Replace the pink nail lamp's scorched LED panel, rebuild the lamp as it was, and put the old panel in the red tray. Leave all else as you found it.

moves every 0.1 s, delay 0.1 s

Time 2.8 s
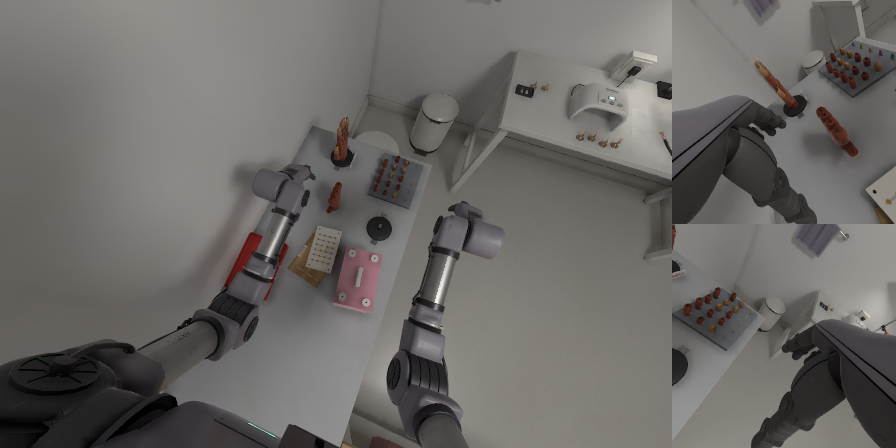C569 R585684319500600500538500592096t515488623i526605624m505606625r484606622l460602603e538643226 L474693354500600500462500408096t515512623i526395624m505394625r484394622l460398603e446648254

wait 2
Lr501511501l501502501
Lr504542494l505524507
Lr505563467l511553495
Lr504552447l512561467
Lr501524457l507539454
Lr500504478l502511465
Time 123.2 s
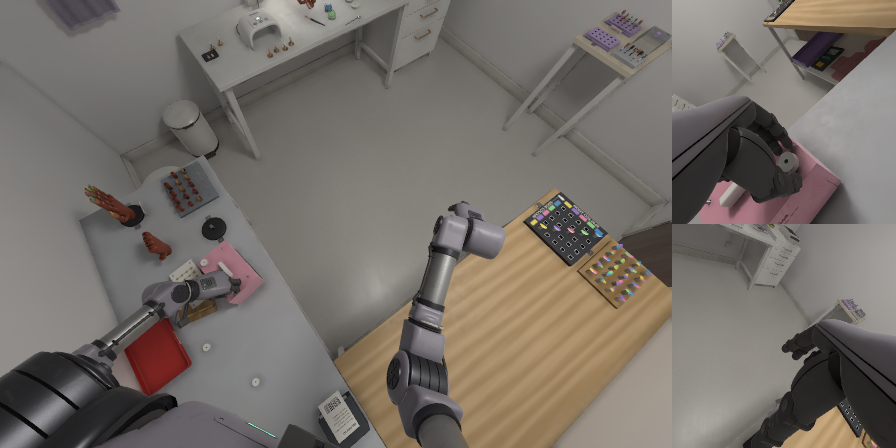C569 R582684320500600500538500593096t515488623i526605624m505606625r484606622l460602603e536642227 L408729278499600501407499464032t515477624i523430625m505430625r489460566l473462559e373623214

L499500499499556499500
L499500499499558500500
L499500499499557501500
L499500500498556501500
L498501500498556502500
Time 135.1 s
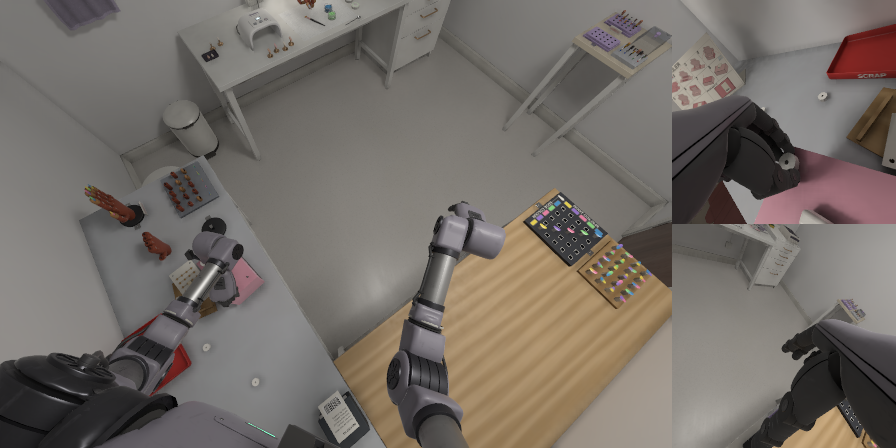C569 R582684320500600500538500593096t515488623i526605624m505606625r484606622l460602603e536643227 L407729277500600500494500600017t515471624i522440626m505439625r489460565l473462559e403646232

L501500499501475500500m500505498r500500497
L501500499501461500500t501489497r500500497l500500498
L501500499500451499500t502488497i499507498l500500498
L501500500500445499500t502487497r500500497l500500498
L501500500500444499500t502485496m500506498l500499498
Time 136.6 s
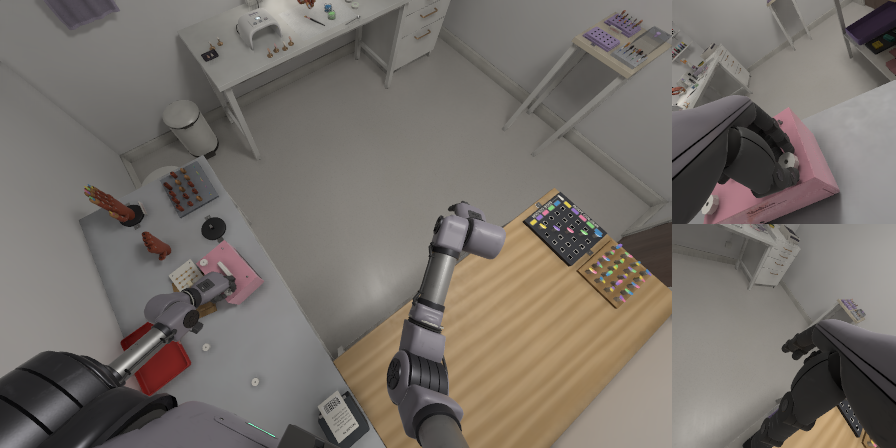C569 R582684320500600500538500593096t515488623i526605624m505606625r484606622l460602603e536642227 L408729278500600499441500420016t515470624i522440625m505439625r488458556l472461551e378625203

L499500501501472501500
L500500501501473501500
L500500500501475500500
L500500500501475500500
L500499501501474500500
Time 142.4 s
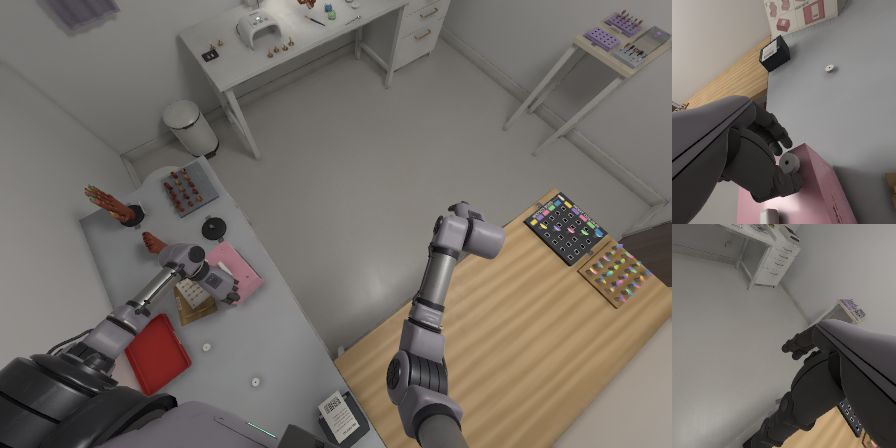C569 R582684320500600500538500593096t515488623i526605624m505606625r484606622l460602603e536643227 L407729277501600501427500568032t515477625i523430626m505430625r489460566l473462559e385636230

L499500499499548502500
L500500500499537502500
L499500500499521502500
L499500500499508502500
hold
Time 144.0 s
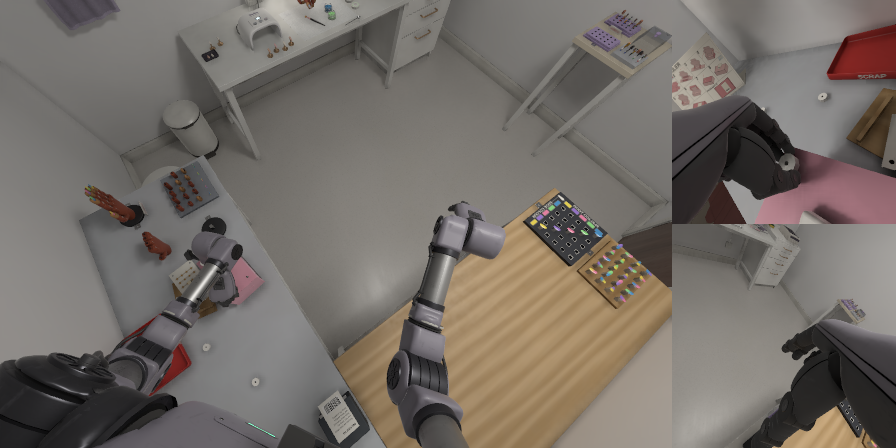C569 R582684320500600500538500593096t515488623i526605624m505606625r484606622l460602603e536642227 L407729277500600500494500600018t515473625i522441626m505439626r489460566l473462559e403646232

L501500500500499500500t501482495i499507497m500506497
L501500499500488500500t501484495i499508497r500500497
L501500499500474500500m500507497r500500497l500500498
L501500500500459499500l500500498
L501500500500450499500r500500497l500500498
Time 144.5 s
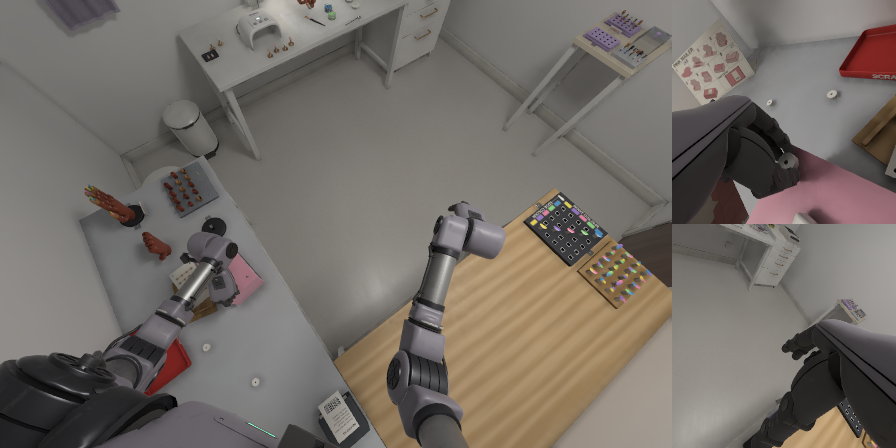C569 R582684320500600500538500593096t515488623i526605624m505606625r484606622l460602603e536642227 L407729277499600500476500597016t515470624i522441625m505439625r489460562l473462556e399644232

L501499500500446499500r500499497l500499498
L501499500501445499500
L501499500501444500500r500499498l500499498
L501499501501444500500
L501500501501443499500r500499498l500499498
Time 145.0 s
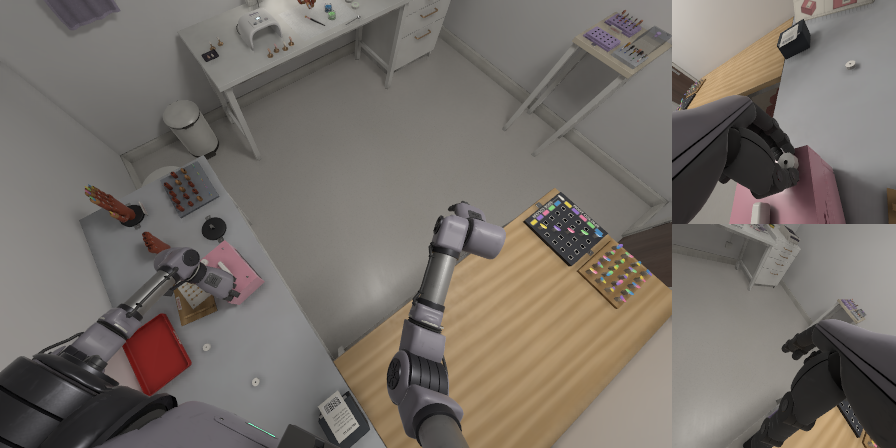C569 R582684320500600500538500593096t515488623i526605624m505606625r484606622l460602603e536642227 L407729277499600500406499534016t514470624i522441625m505439625r488459558l473461553e378630227

L500500501501445499500
L499500501501449500500
L499500501501456501500
L499500501502460501500
L499500501502465500500
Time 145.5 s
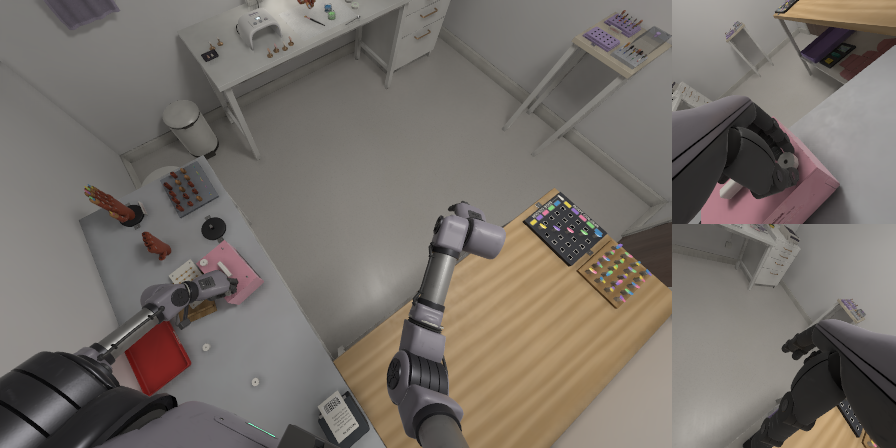C569 R582684320500600500538500593096t515488623i526605624m505606625r484606622l460602603e536642227 L407729277500600498419499442016t515470624i522440625m505439625r488458556l472460551e374623210

L499499501501471500500
L498500501501472501500
L499500501501472501500
L500499501501474500500
L500499501500474500500
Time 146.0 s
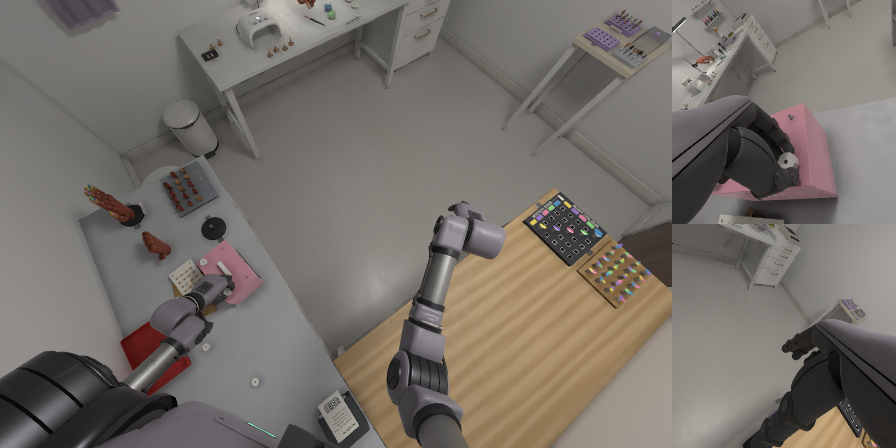C569 R582684320500600500538500593096t515488623i526605624m505606625r484606622l460602603e536642227 L407729278500600500464500407016t515470624i522440625m505439625r488458556l472460551e387628195

L500500501500475500500
L500500501501473501500t503485496r500499500
L499500501501464501500
L499499501500453500500
L499499501500446500500
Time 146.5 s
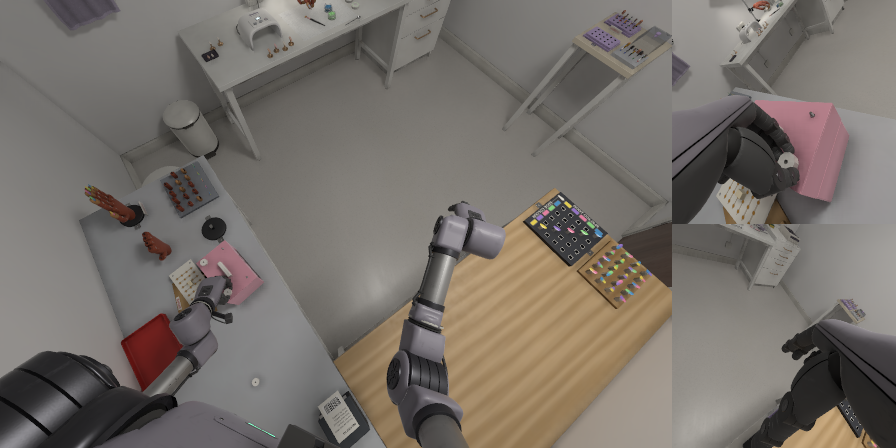C569 R582684320500600500538500593096t515488623i526605624m505606625r484606622l460602603e536642227 L407729278499600500516500401016t515470624i522440625m505439625r488457556l472460551e396632191

L499500500501445500500
L499500500500443500500
L499500500500443500500
L500500500499444500500
L500500499499444500500
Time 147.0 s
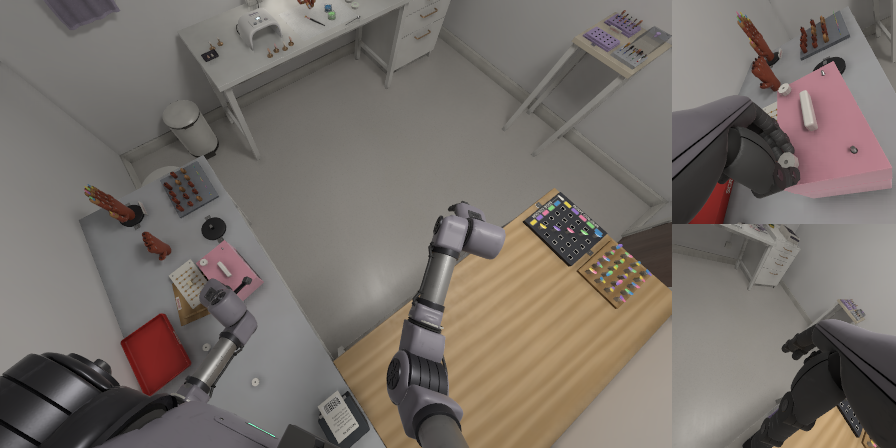C569 R582684320500600500538500593096t515488623i526605624m505606625r484606622l460602603e536643227 L407729278500600501593500463015t516470624i522440625m505439625r488457556l472460551e415643197

L500500499499443500500
L500500499499445500500
L500500499498452500500
L501500499498460499500t500486496i499509497
L501500499499477499500
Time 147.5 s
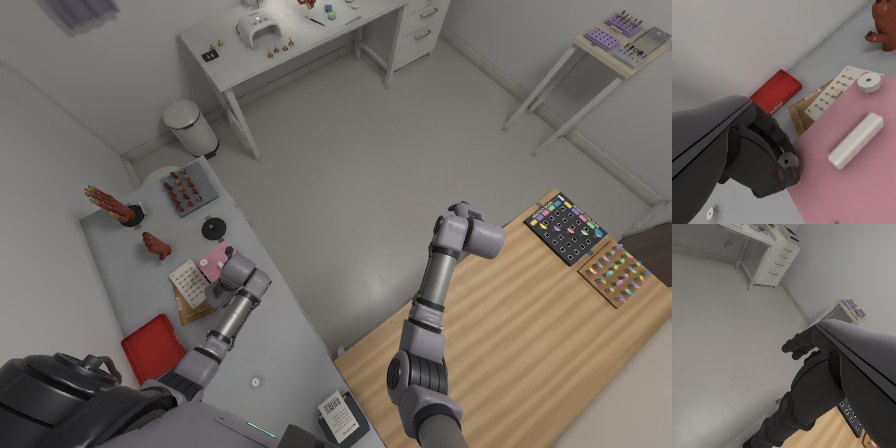C569 R582684320500600500538500593096t515488623i526605624m505606625r484606622l460602603e536643227 L406729278499600501582500557015t516470624i522440625m505439625r488457556l472460551e419650217

L501500499499491500500
hold
hold
L501500499500501499500t501488497i499507498m500506498
Lt500495499i500503499m500503499
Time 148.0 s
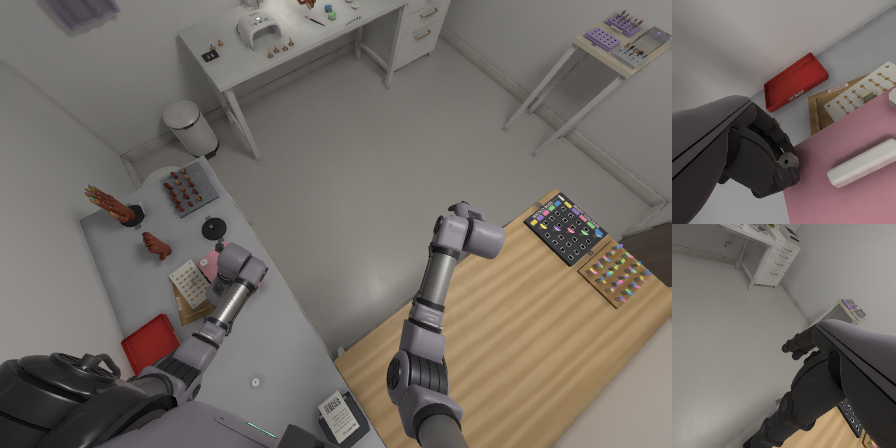C569 R582684320500600500538500593096t515488623i526605624m505606625r484606622l460602603e536643227 L406729278499600500568501574016t515470624i522440625m505439625r488457556l472460551e418650222

Lt500501500i500499500m500499500
hold
Li500499500m500499500
L501500500500503500500t500501500m500499500
L500500500500514500500t500502500i500498500m500498500
L500501500500528500500t500506500i501493500m500494500r500501502l500501502
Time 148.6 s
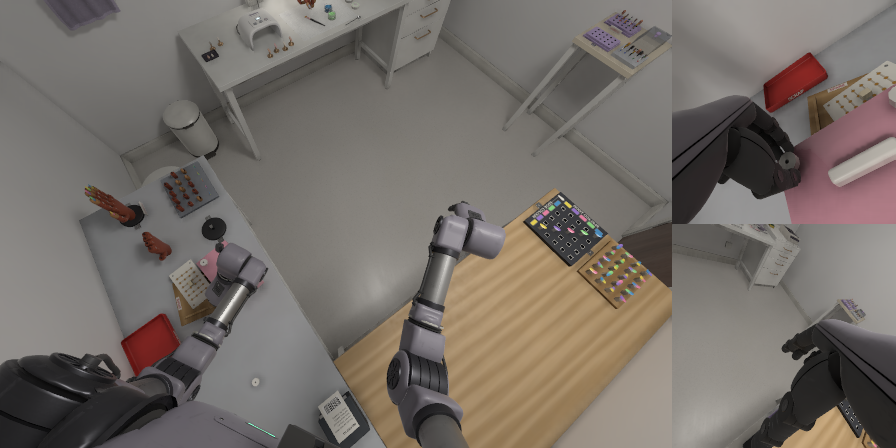C569 R582684320500600500538500593096t515488623i526605624m505606625r484606622l460602603e536642227 L407729278499600500569501572020t516472625i522438626m505437625r488457556l472460551e418650222

L500501500500540500500i501491500m500494500r500501505l500501504
L499500500501547500500t499503500i501494500m500495500r500501505l501502505
L499499500501549500500r500501505l500501505
L499499500500550500500r500501505l500501504
L500499501501551500500r500501504l500500503
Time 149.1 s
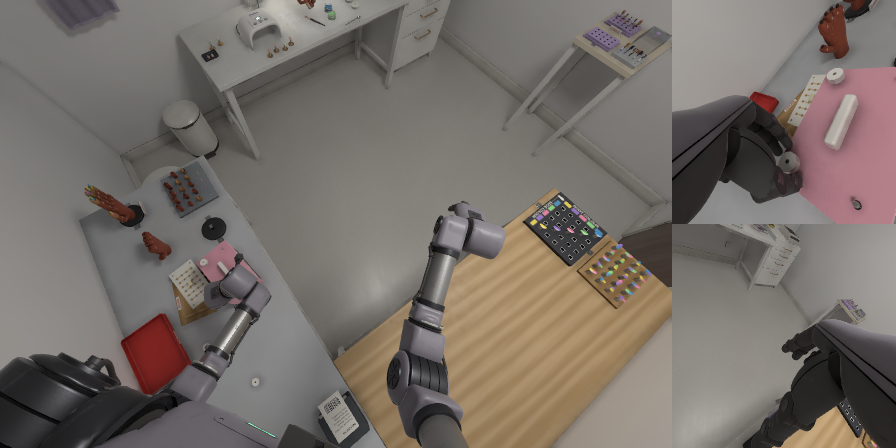C569 R582684320500600500538500593096t515488623i526605624m505606625r484606622l460602603e536642227 L406729277500600499600500509032t515477625i523429626m505430625r488458561l473462556e420648206

L500500501501551500500r500501503
L500500500501552500500
L500499501501552500500
L501499500501552499500
L501499500501550499500
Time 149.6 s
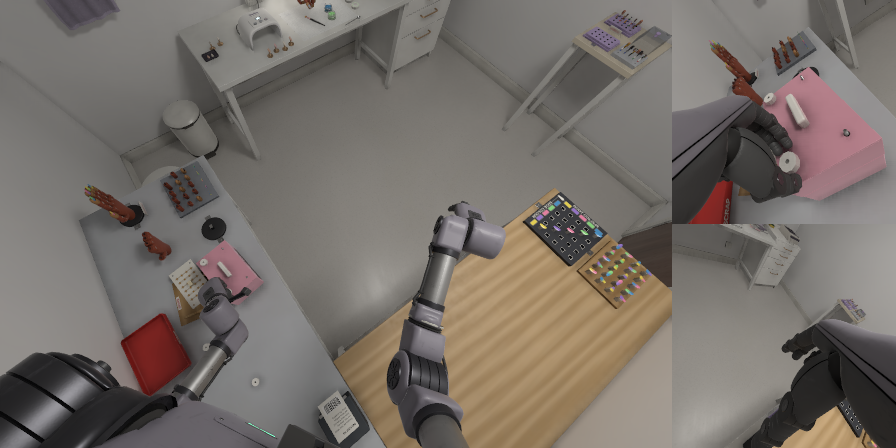C569 R582684320500600500538500593096t515488623i526605624m505606625r484606622l460602603e536642227 L406729278499600499566500425032t515477625i523430626m505430625r489460566l473462559e408638192

L500499500500545499500
L500499500500540499500
L500499501500535499500
L500500500500530500500
L500500501501527500500
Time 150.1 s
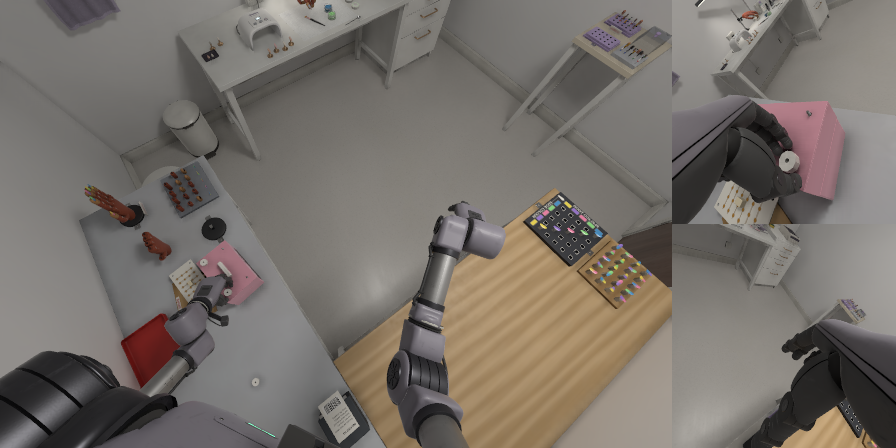C569 R582684320500600500538500593096t515488623i526605624m505606625r484606622l460602603e536642227 L407729277499600499493499400032t515477625i523430626m505430625r489460566l473462559e392630192

L500500500500526500500
L500500499500527500500
L500500499500528500500
L500500499499530500500
L500499499499531500500
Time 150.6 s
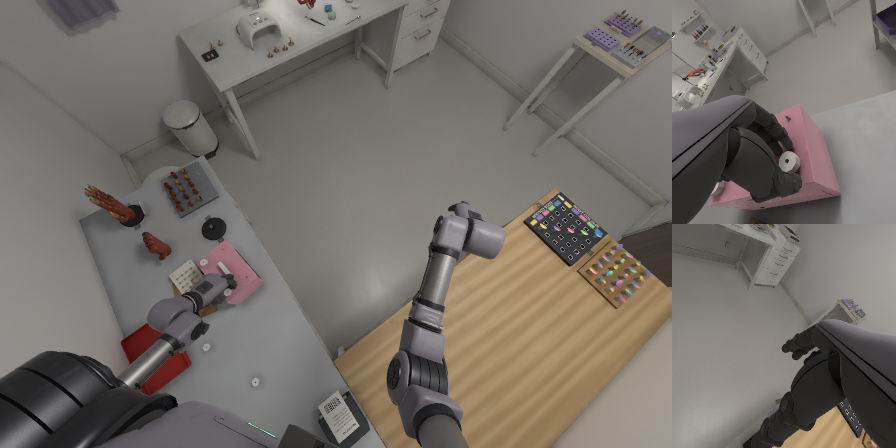C569 R582684320500600500538500593096t515488623i526605624m505606625r484606622l460602603e536642227 L407729278499600501446500416032t515477625i523430626m505430625r489460566l473462559e381626199

L501500499499537500500
L501500499499543500500
L500499501499547499500
L500499500499550499500
L500499500499546500500
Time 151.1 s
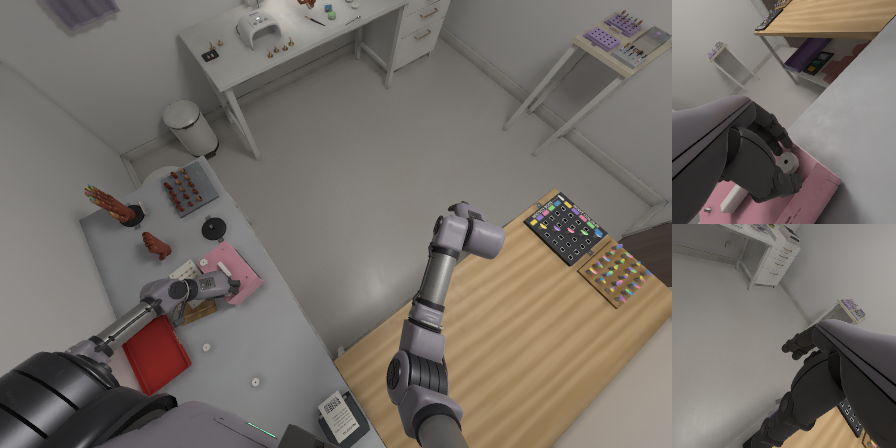C569 R582684320500600500538500593096t515488623i526605624m505606625r484606622l460602603e536642227 L407729277499600501404499472032t515477625i523430626m505430625r489460566l473462559e372623217

L499500499498539500500
L499501499498525500500
hold
L499500499499502501500
L499500499
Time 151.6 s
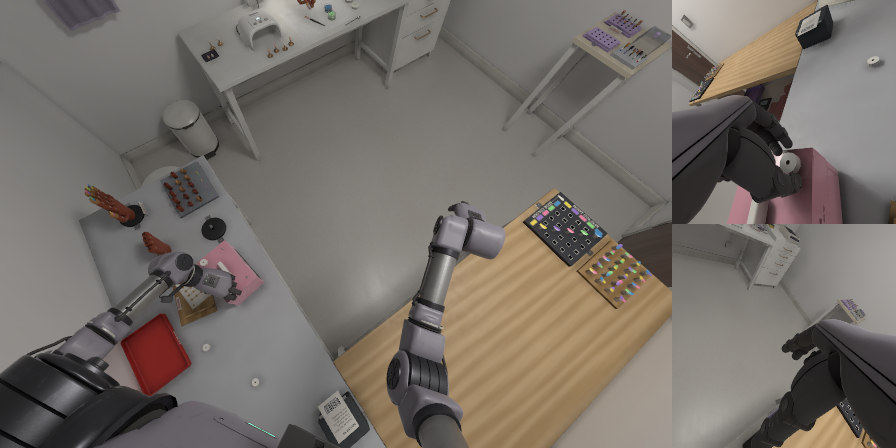C569 R582684320500600500538500593096t515488623i526605624m505606625r484606622l460602603e536643227 L407729277501600501404500528032t515477625i523430626m505430625r489460566l473462559e376629226

Lt500498500i500502500m500501500
L500500500500500500500t500495500i499506500m500504500
Lt500494500i499506500m500505500
L499500500t500494500i499507500m500505500
Lt500499500i499507500m500505500
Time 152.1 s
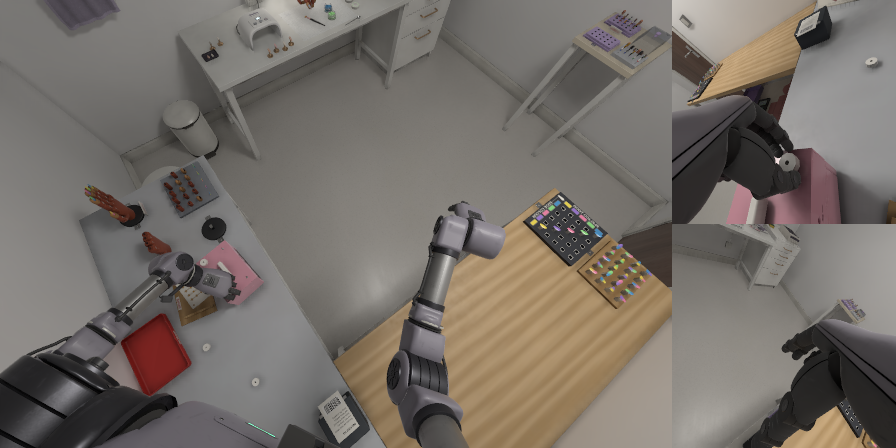C569 R582684320500600500538500593096t515488623i526605624m505606625r484606622l460602603e536642227 L407729277500600500404500529024t515473625i522435626m505434625r489460566l473462559e376629226

Li499507500m500505500
Li500502500m500505500
Li500501499m500506500
Lt501497499i500505498m500501499
Lt501491498i499508498m500503498r500500499l500500499
Lt501487497i499510498m500504497r500500497l500500497
Lt501487497m500505498
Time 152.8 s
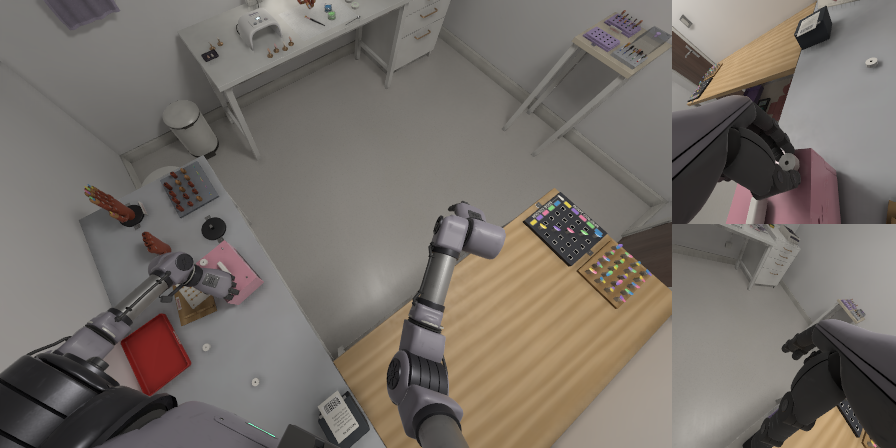C569 R582684320500600500538500593096t515488623i526605624m505606625r484606622l460602603e536643227 L407729277500600500404500529018t515473625i522440626m505440625r489460566l473462559e376629226

Li499509497m500505498r500500497
L500500500500490500500r500500497l500500498
L500500500500476500500t502487497l500500498
L500500501500462500500m500505498r500500497l500500498
L500501501500452500500t503485496i499509497m500506497r500499497l500499498
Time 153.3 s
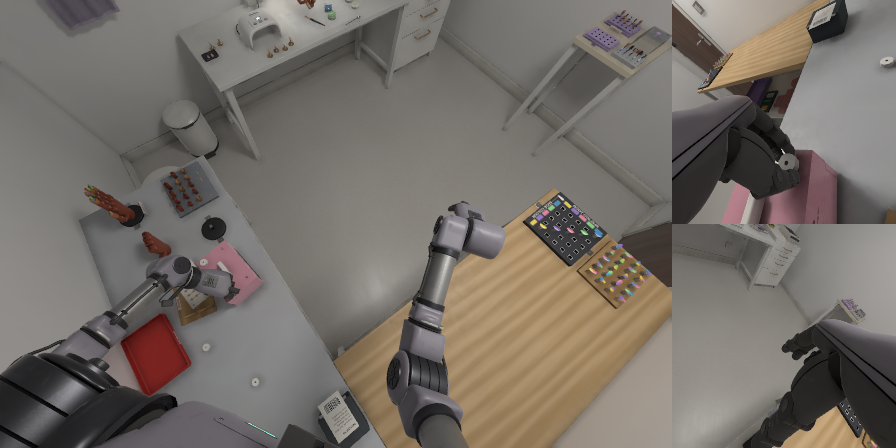C569 R582684320500600500538500593096t515488623i526605624m505606625r484606622l460602603e536642227 L407729277500600500401500513017t514472625i522441626m505440625r489460561l473462555e374627224

L500500501501451500500t503484496i499510497m500507497l500499498
L499500500501454501500r500499498l500499498
L499501500501458500500r500499498l500499498
L499501500501464500500t502486496i499512496
L499500500501468500500
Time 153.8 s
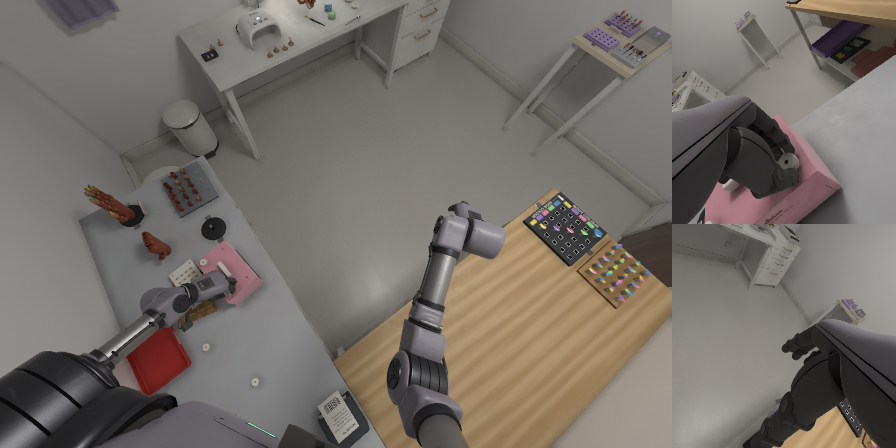C569 R582684320500600500538500593096t515488623i526605624m505606625r484606622l460602603e536642227 L407729277500600499424499435016t515471625i522440626m505440625r488458557l473461552e374623208

L499500500501471501500
L499501500501472501500
L499501500501473501500
L499500500500474501500
L499500500500474500500
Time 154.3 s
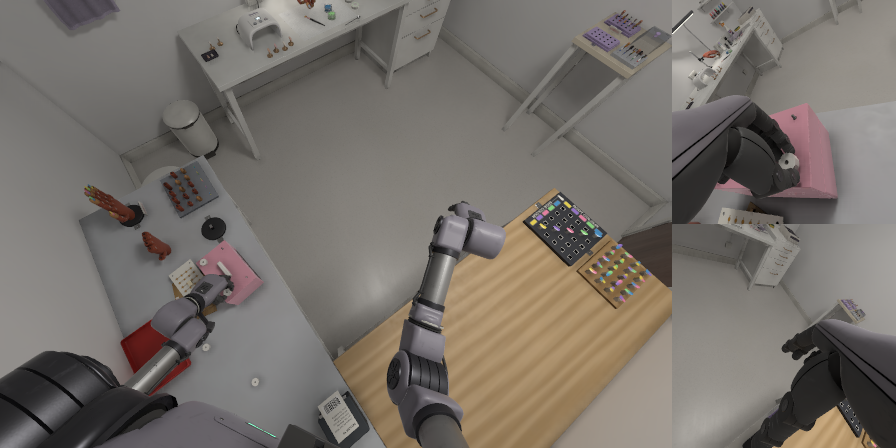C569 R582684320500600500538500593096t515488623i526605624m505606625r484606622l460602603e536643227 L407729278500600500469500405016t515471625i522440626m505440625r488458556l472461551e387628194

L499501500501473500500
L499501500500464500500
L499500500500452500500
L499500500500446501500
L498501500500443501500
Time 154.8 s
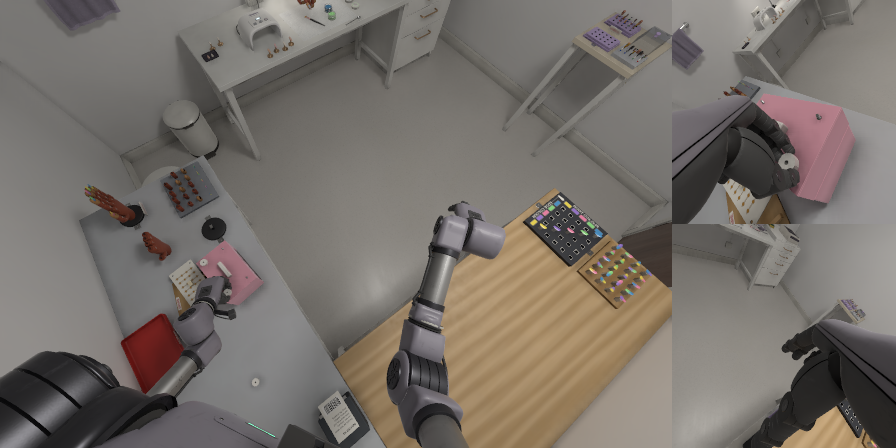C569 R582684320500600500538500593096t515488623i526605624m505606625r484606622l460602603e536643227 L407729278500600500530500405016t514471625i522441626m505440625r488458556l472461551e398633190

L498501499500444501500
L499500498499444500500
L499500498499445500500
L500501498499444500500
L500501498499445500500t502486496i499509497m500505498r500499499l500499499
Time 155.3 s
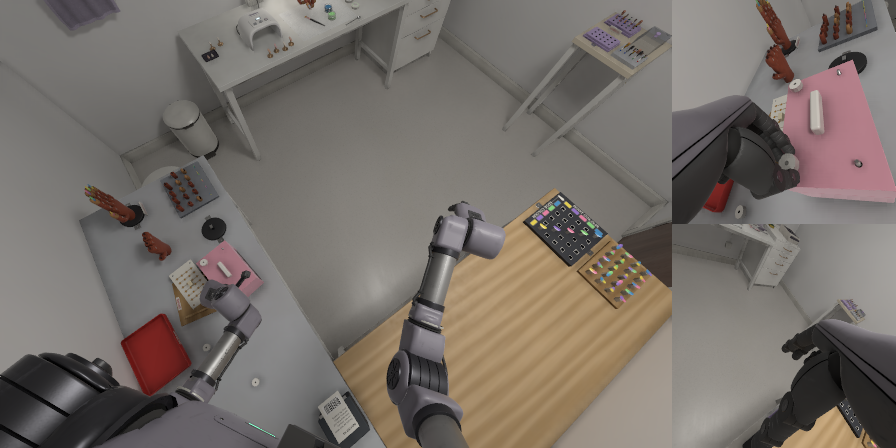C569 R582684320500600500538500593096t515488623i526605624m505606625r484606622l460602603e536643227 L406729278500600501598500478016t514472625i521441626m505440625r488458556l472461551e417645200

L500501498499445500500t502485496
L501500499498453500500
L501500499498461500500
L501500499499477500500
hold
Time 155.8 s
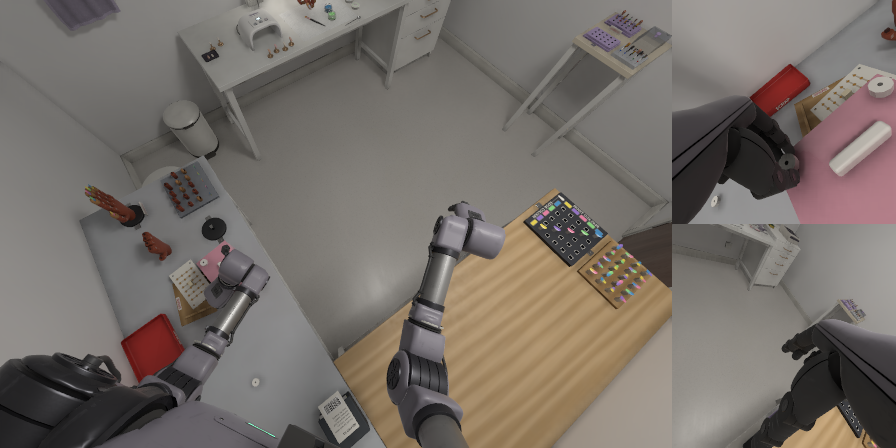C569 R582684320500600500538500593096t515488623i526605624m505606625r484606622l460602603e536643227 L406729277499600500577500564016t514472625i521441626m505440625r488457555l472460551e418650219

hold
L501501500500500499500
hold
hold
L501496500
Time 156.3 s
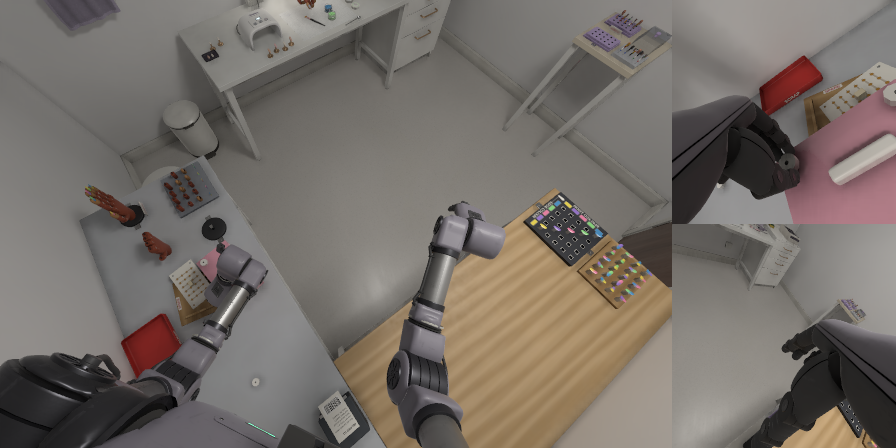C569 R582684320500600500538500593096t515488623i526605624m505606625r484606622l460602603e536642227 L406729277500600500572500570016t514472625i521441626m505440625r488457555l472460551e417650220

L501491499
L501489499
L500490500t502489497i499508497m500504498
L499494501
L500498501
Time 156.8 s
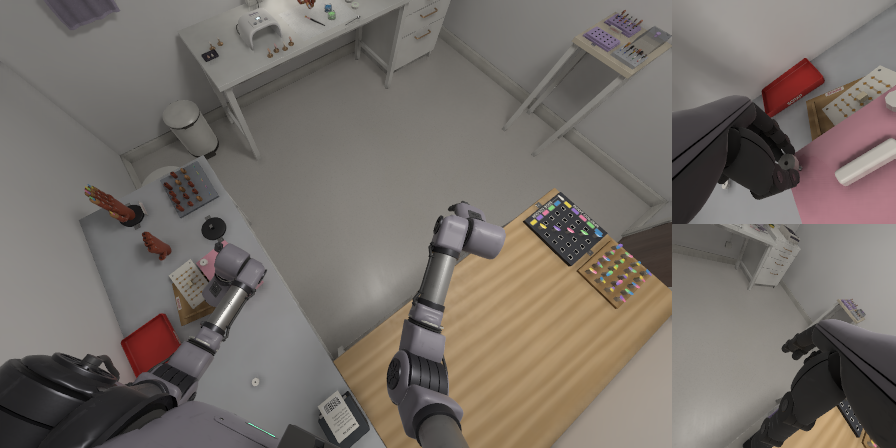C569 R582684320500600500538500593096t515488623i526605624m505606625r484606622l460602603e536642227 L406724277500600500572500569016t514472625i521441626m505440625r488457555l472460551e416649219

Lt502488497i499507498
hold
L500499501
L502495503500505500500
L504491506500513500500
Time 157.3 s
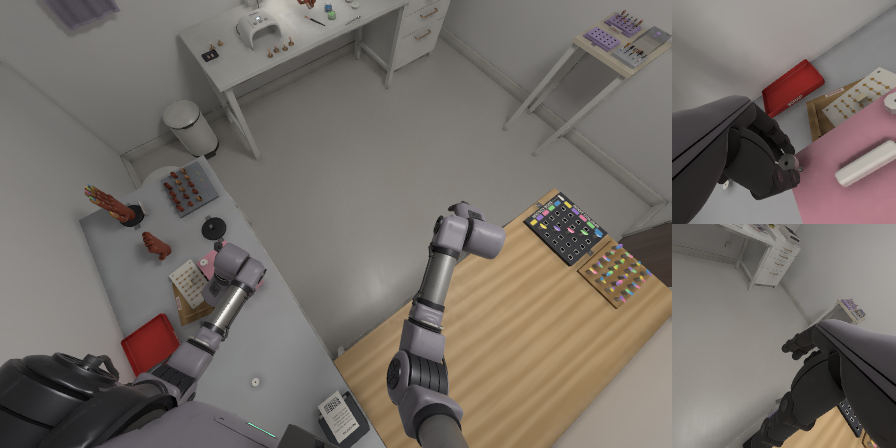C569 R582684320500600500538500593096t515488623i526605624m505606625r484606622l460602603e536642227 L406724277500600500572500569017t514472624i521441626m505440625r488457555l472460551e416649219

L509493512500526500500
L514498518500539500500
L515500518500546501500t502486496i499508497
L513500514500548501500t502485496i499509497m500505498
L510500509500549500500t502484496
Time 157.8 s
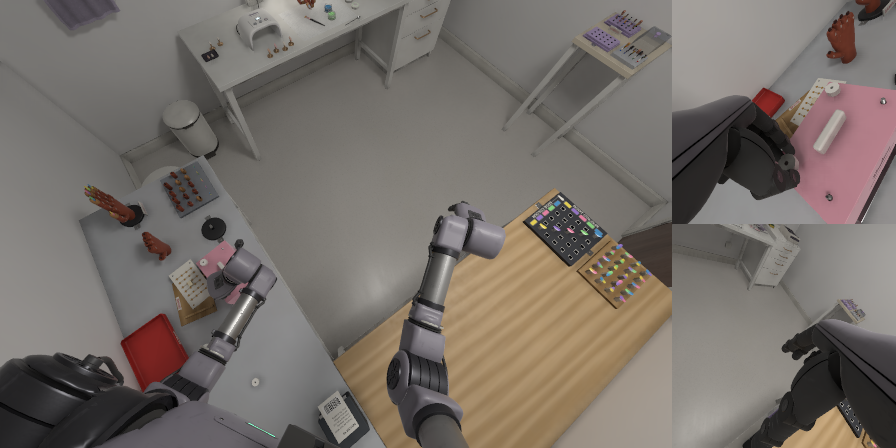C569 R582684320500600500538500593096t515488623i526605624m505606625r484606622l460602603e536642227 L412721285500600500598500522016t514472624i521441626m505440625r488457555l472460551e423650213

L508500504500550500500m500506498
L504500497501551500500
L501501491501550499500i499510497
L499500486500550499500
L497500484500550499500
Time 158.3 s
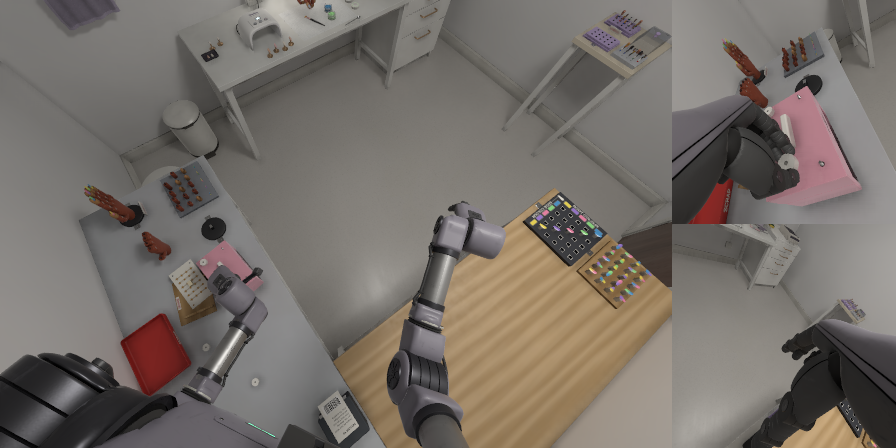C569 R582684320500600500538500593096t515488623i526605624m505606625r484606622l460602603e536642227 L415721285499600499576500435016t514471624i521441626m505440625r488457555l472460551e417643196

L494500477501550499500
L490499470501548499500
L490499469500543499500
L490500473500537498500
L491501475500533498500
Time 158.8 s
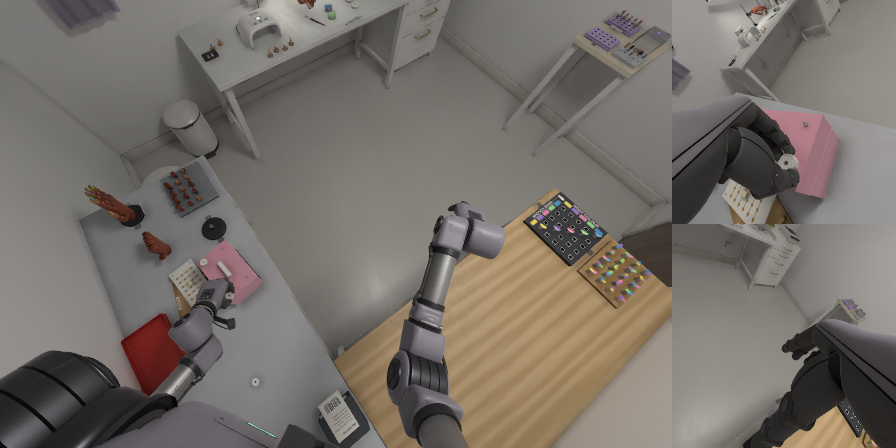C569 R582684320500600500538500593096t515488623i526605624m505606625r484606622l460602603e536642227 L412721273498600499499499400016t514471624i521441626m505440625r488457555l472460551e394627185

L490503474499530499500
L490505475499527500500
L490507477500525500500
L490513476500524500500t503486496i499509497
L490518476499521500500t503484495
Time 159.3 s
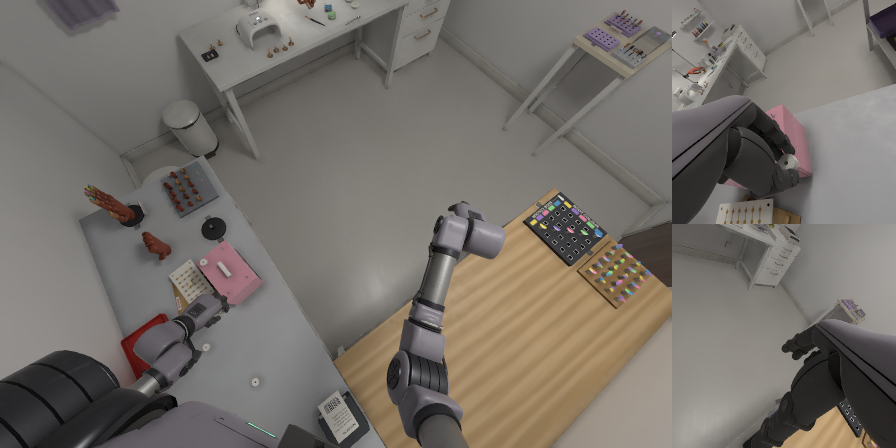C569 R582684320500600500538500593096t515488623i526605624m505606625r484606622l460602603e536642227 L407723260499600500448499415016t514471624i521441626m505440625r488457555l472460551e380616186

L491521476499519500500
L490522475499519500500
L489523473498521499500t502485496i499510496
L488523472499522499500
L487524471499523499500
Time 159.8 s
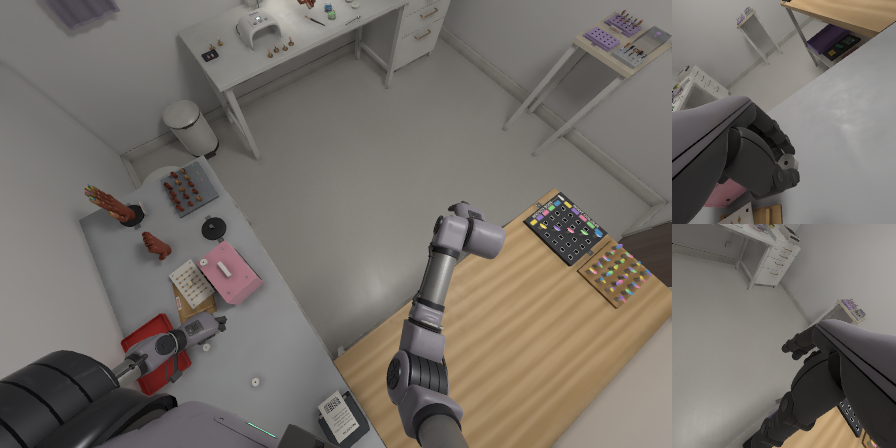C569 R582684320500600500538500593096t515488623i526605624m505606625r484606622l460602603e536642227 L401734246498600499420498440016t514471624i521441626m505440625r488457555l472460551e372614196

L484529462499527499500
L481532456499530499500
L481533454499530500500
L484530460498526500500
L490525473498517500500
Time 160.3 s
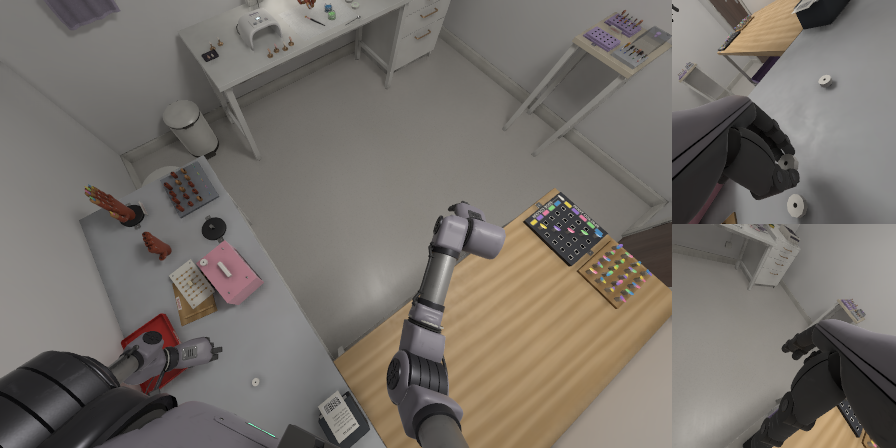C569 R582684320500600500538500593096t515488623i526605624m505606625r484606622l460602603e536643227 L392750226499600501401499484016t514471624i521442626m505440625r488457555l472460551e378624202

L495520486498509500500
L498512494
L500504498
Lt503487497i499508498m500505498
Lt503489497i499507498m500504498
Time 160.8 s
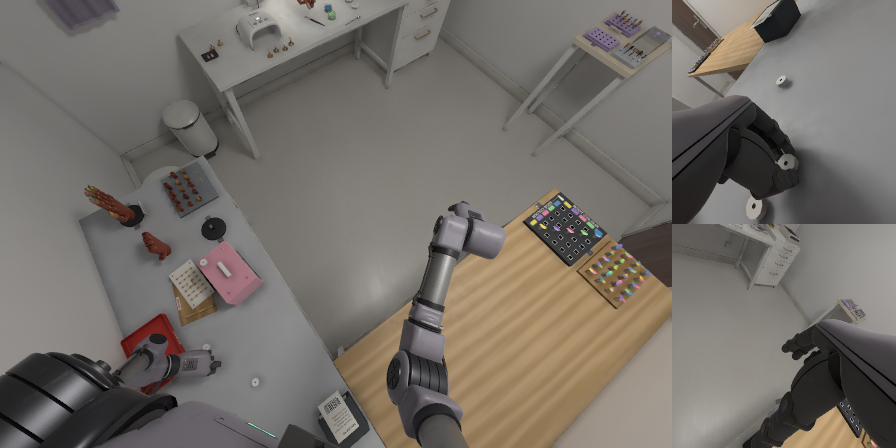C569 R582684320500600500538500593096t515488623i526605624m505606625r484606622l460602603e536643227 L389758219499600499400499501016t514471624i521442626m505440625r488457555l472460551e385633208

Lt502492498i500505498m500503498
Lt500497499i500502499m500501499
Lt499500500i500500499m500500501
Lt499500500m500499501
Lt500501500i500499500m500499500
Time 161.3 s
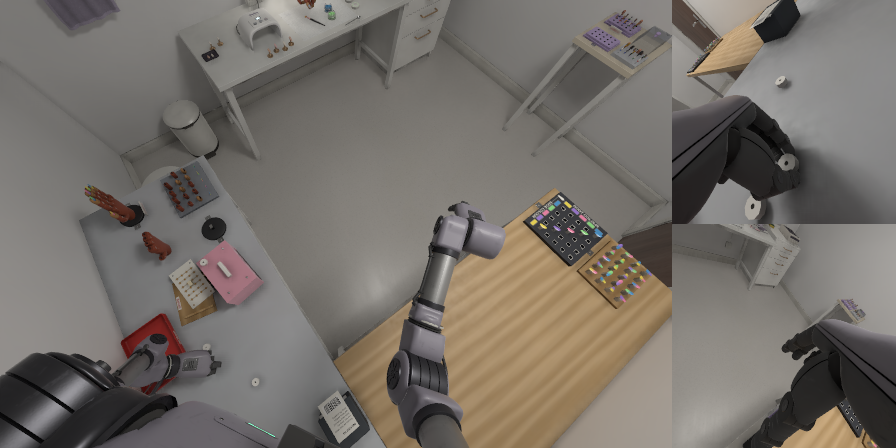C569 R582684320500600500538500593096t515488623i526605624m505606625r484606622l460602603e536643227 L390758218499600499400499501018t514473624i522440626m505440625r488457555l472460551e385633208

Lm500498499
Lt500503499i500496500m500496499
Lt500506500i501491500m500492500r500501503l500501503
Lt501506500i501490500m500492501r500501505l500501504
Lt501503500r500501505l500501504
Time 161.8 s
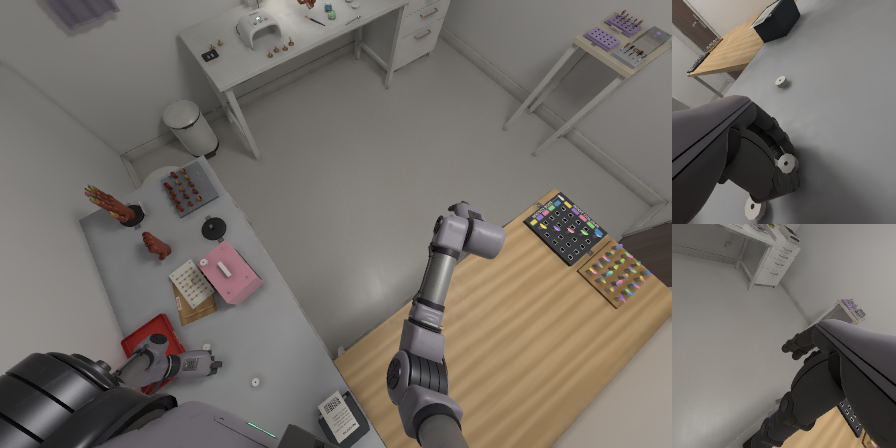C569 R582684320500600500538500593096t515488623i526605624m505606625r484606622l460602603e536642227 L390758218499600499400499501026t514476624i522436626m505435625r488457556l472460551e385633208

Lt501498500i500498500m500499500r500501505l500501505
L500492502m500500499r500501505
L501482505r500501504l500501504
L503473518r500501503l500501502
L507469535
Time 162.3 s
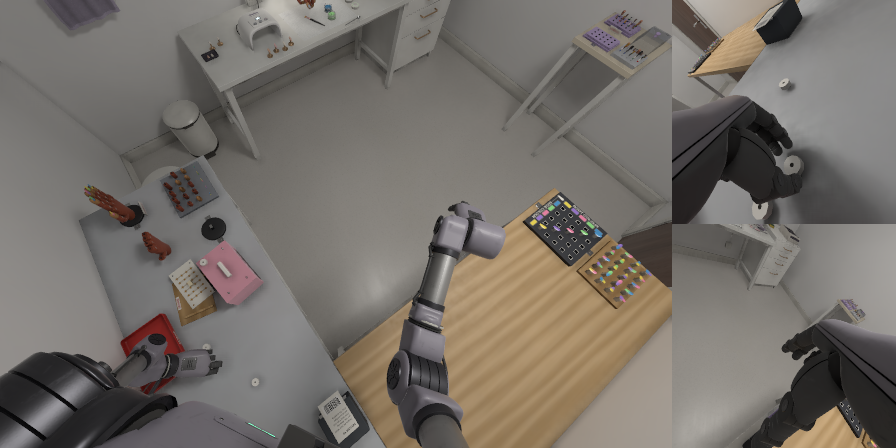C569 R582684320500600500538500593096t515488623i526605624m505606625r484606622l460602603e536642227 L390754219499600498400499501032t515477624i523430626m505430625r489459564l473462558e382629205

L511466549m500500501
L511467552
L510466552501500499500
L509464553
L506464550500498500500
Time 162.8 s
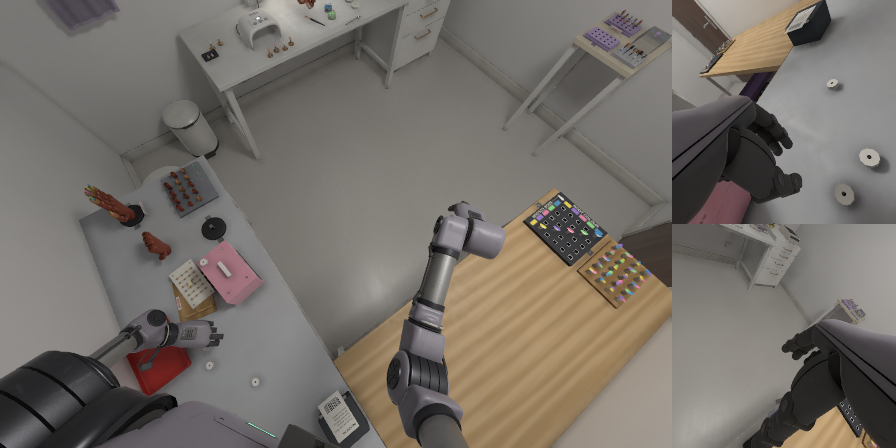C569 R582684320500600500538500593096t515488623i526605624m505606625r484606622l460602603e536642227 L394737243499600499400499501032t515477624i523430626m505430626r489460566l473462559e369617209

L505466548500496500500
L503477544501487499500
L501489542501476499500
L497497544501466500500
L493499549501459500500
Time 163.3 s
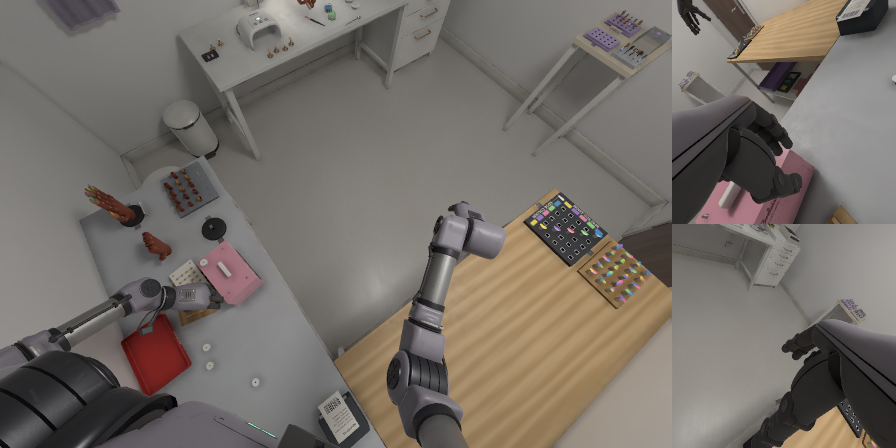C569 R582684320500600500538500593096t515488623i526605624m505606625r484606622l460602603e536643227 L397722268499600499402499482032t515477624i523430626m505430626r489460566l473462559e361608222

L491500546501458500500
L489501537501463501500
L489500531501466501500
L487500528501468500500
L485501525502468500500
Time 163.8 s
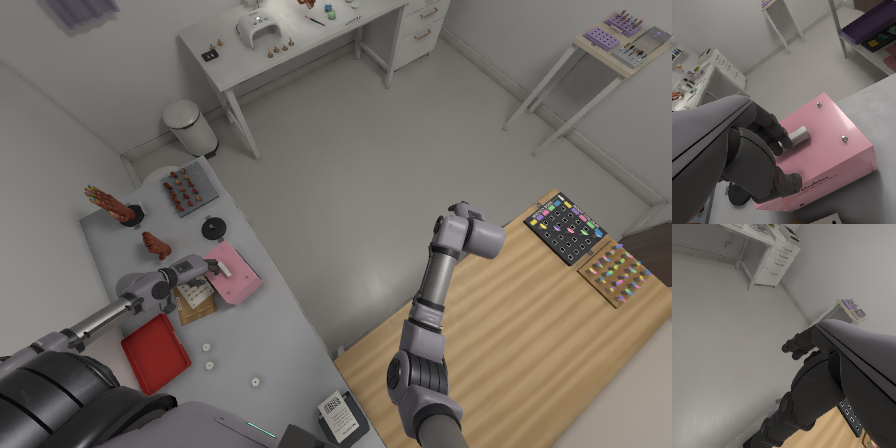C569 R582684320500600500538500593096t515488623i526605624m505606625r484606622l460602603e536642227 L392721291500600498436499423032t515477624i523430626m505430626r489460566l473462559e365614219

L483501522502468501500
L484502518501469501500
L485502515501473501500
L487502511501480501500
L493502505501490501500
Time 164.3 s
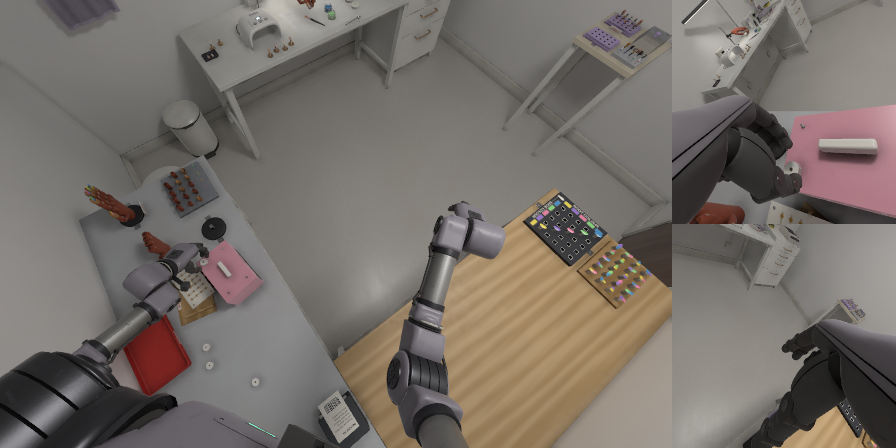C569 R582684320500600500538500593096t515488623i526605624m505606625r484606622l460602603e536643227 L384721302500600500486500401032t515477624i523430626m505430626r489460566l473462559e373623215

L497501501
L499501500500499500500
hold
L500500500
L500503499
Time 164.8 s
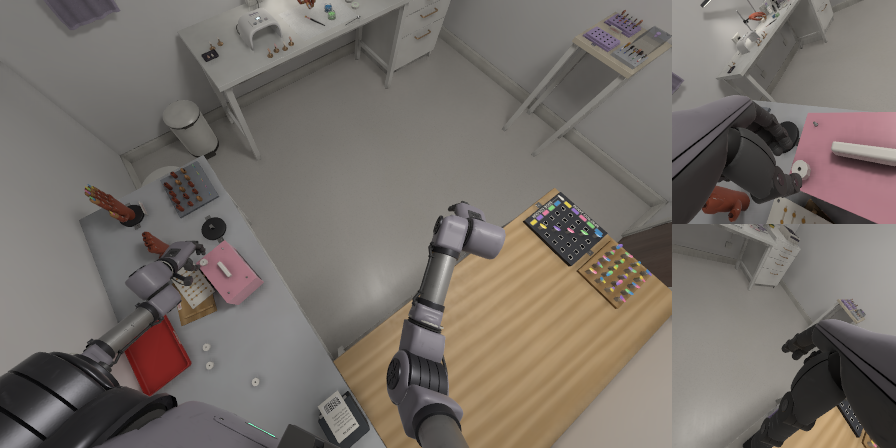C569 R582684320500600500538500593096t515488623i526605624m505606625r484606622l460602603e536643227 L382721304500600500496500400032t515477624i523430626m505430626r489460566l473462559e374625215

L500510500
L501517501
L501519500
L500516500
hold
